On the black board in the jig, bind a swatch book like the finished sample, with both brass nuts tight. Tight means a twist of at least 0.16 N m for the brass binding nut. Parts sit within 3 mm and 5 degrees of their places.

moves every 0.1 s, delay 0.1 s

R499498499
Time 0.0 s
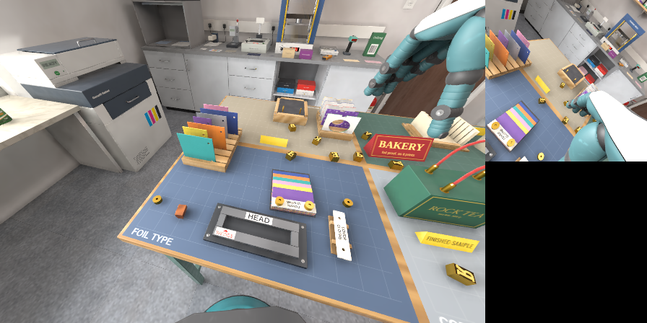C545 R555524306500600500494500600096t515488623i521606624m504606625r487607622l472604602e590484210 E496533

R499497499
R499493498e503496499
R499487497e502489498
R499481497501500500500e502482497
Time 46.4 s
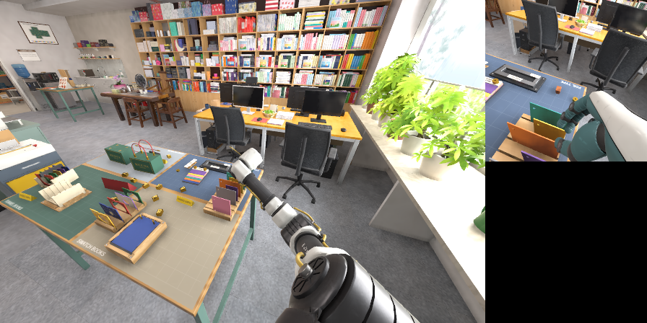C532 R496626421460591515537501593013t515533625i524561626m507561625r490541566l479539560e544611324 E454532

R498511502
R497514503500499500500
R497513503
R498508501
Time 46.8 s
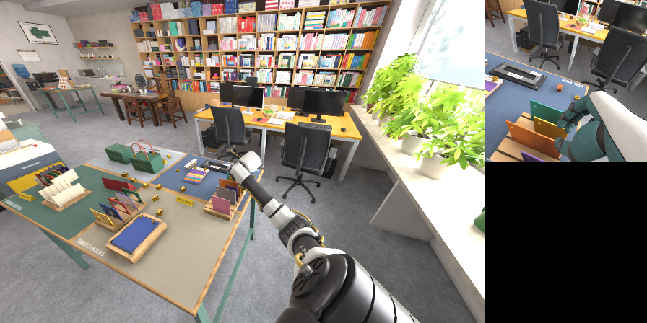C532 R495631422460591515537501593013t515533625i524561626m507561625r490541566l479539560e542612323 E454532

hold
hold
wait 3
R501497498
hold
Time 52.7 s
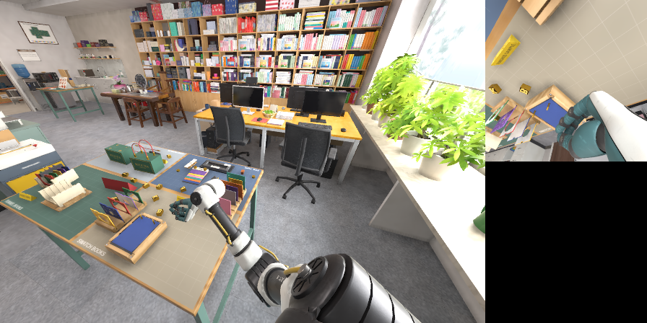C532 R426631368402508516506598484000t515542624i523552625m506553624r490541560l478541555e517629303 E454532

hold
hold
R500498499
R500497500501499500500
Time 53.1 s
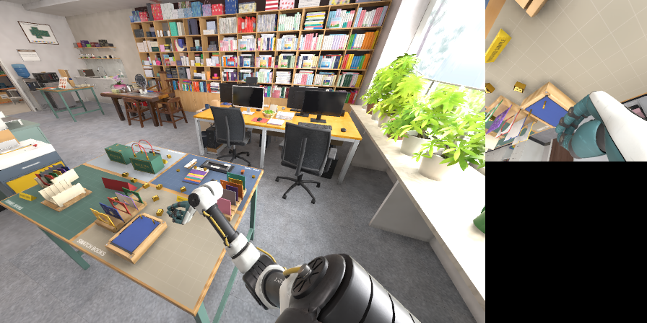C532 R425632367402508515505598481000t515542624i523552625m506553624r490541560l478541555e514629301 E454532

R506493506507497497500t500499500i500501500m500501501r500500501l501499501
R514488515515495494500t500495500i500505500m500505501r500500502l500500502
R522482523523492491500t500492501i501508500m500507501l500500502
R527478527527491489500i500507500r500500502l500500502
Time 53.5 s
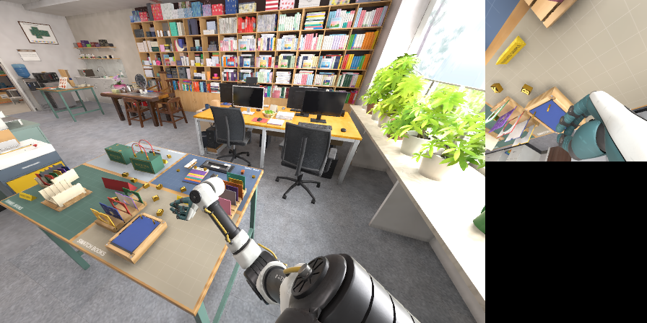C532 R429629371401512512511599495002t515539624i523554625m506556625r490541562l478540556e516628304 E454532

R531474529528490488500r500500502
R534472529528490486500t500498500i500502500r500500502l500500502
R538472529528490484500r500500502
R540474529527490484500l501500501
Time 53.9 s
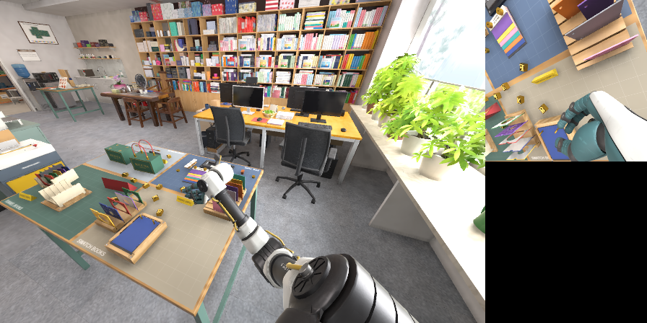C532 R444619385405530504529587540012t515533625i524560625m506561625r490541565l478540559e524622314 E454532

R541478530525490483500r500499501
R542483531524491482500l501499500
R543492531522492481500r500499501l500499501
R542500531521492480500
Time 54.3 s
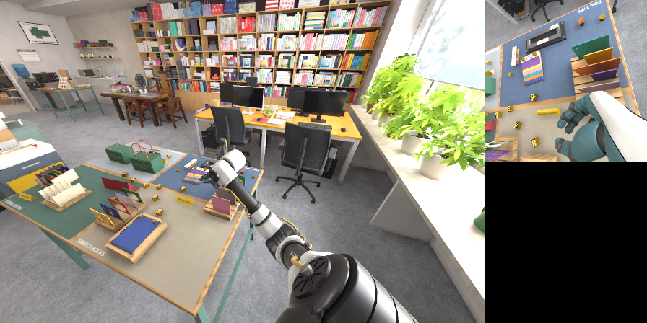C532 R461614398414551506540560570013t515533624i524560625m506561625r490540566l479539559e535616321 E454532

R542506530520492478500
R542510529519492476500
R542513528517492475500
R541515526515491474500
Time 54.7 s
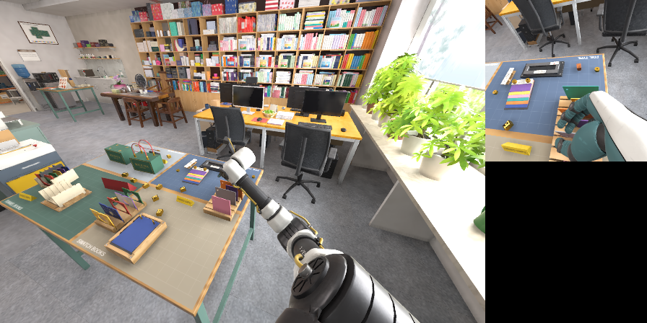C532 R479619411434574513544525586013t515533624i524560625m506561625r490540566l478539560e542613322 E454532

R540517523514491473500
R537517520512492475500
R526521513508494482500
R514523505504497490500
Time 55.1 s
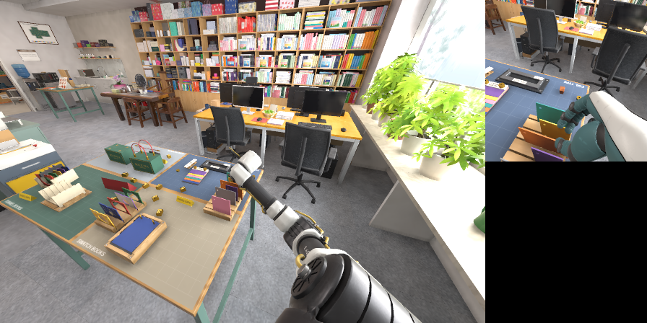C532 R495628419459589519537497593013t515533624i524561625m506561625r490540566l478539560e546613321 E454532

R504516500502499496500
R500506499
hold
hold
